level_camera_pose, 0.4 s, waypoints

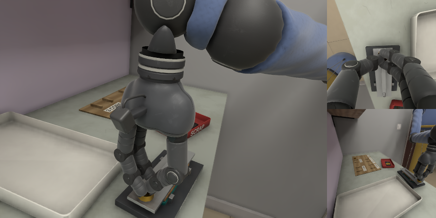R 4 243 266, 0 100 0, -84 0 55, 0, tips 0 -5 175, 15 4 177, -15 5 177. Base. Camera 318, 4 39 92, 99 -11 0
R501561316500600500416500555000t500500500i500500500m500500500 B500500500

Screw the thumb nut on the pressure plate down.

R500563316501600500483500599000t500509496i500493497m500493497 B499500500
